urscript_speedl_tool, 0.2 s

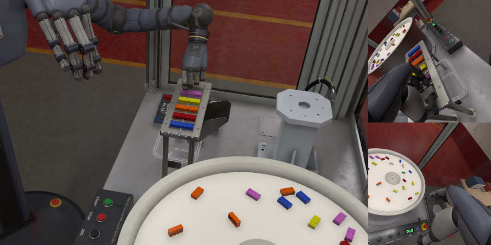R -154 339 588, 0 100 0, 68 0 -73, 96, tips 15 -12 123, 21 106 124, 4 106 125, -13 107 122, -28 104 102. L 53 750 1121, 0 100 -6, 17 6 98, 11, tips 18 -28 107, 18 -66 107, 7 -43 74, -10 -40 66, -21 -39 60. Base. Camera 1721, 4 62 78, 100 -6 0

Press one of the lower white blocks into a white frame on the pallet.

speedl(in_tool([0.000, 0.000, 0.000, 0.00, 0.00, 0.00]), a=5) # right
rq_move(0) # right
set_thumb([0.000, 0.000, 0.000]) # right
set_index([0.000, 0.000, 0.000]) # right
set_middle([0.000, 0.000, 0.000]) # right
set_ring([0.000, 0.000, 0.000]) # right
set_little([0.000, 0.000, 0.000]) # right
speedl(in_tool([0.000, 0.000, 0.000, 0.00, 0.00, 0.00]), a=5) # left
rq_move(239) # left
set_thumb([-0.005, -0.025, 0.000]) # left
set_index([-0.001, 0.018, 0.005]) # left
set_middle([0.000, 0.000, 0.000]) # left
set_ring([0.000, 0.000, 0.000]) # left
set_little([0.000, 0.000, 0.000]) # left
set_base([0.000, 0.000, 0.00])
